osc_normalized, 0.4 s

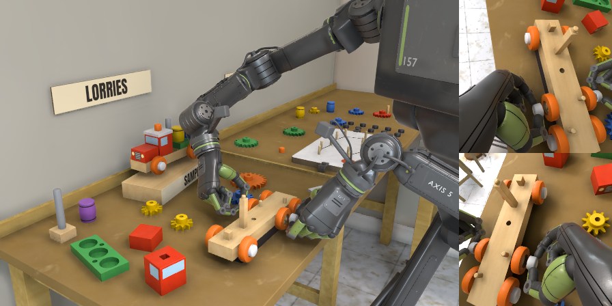R 397 -169 830, -63 40 -66, 76 49 -43, 8, tips 18 30 107, 18 62 109, 6 44 63, -10 42 56, -22 42 51. L 335 -66 830, 5 -75 -66, -77 -45 46, 8, tips 18 -30 107, 18 -62 109, 7 -44 67, -10 -41 60, -21 -40 54. Base. Camera 777 563 1244, -40 -85 -34, -90 43 1

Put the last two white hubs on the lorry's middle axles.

[-0.026, 0.047, -0.021, 0.000, 0.000, 0.000, 1.00, 0.000, 0.000, 0.000, 0.000, 0.000, 0.000, 0.000, 0.000, 0.000, 0.000, 0.000, 0.000, 0.000, 0.000, 0.000, 0.025, -0.044, -0.032, -0.001, 0.000, -0.029, 0.90, 0.000, 0.000, 0.000, 0.000, 0.000, 0.000, 0.000, 0.000, 0.000, 0.000, 0.000, 0.000, 0.000, 0.000, 0.000, 0.000, 0.000, 0.000]
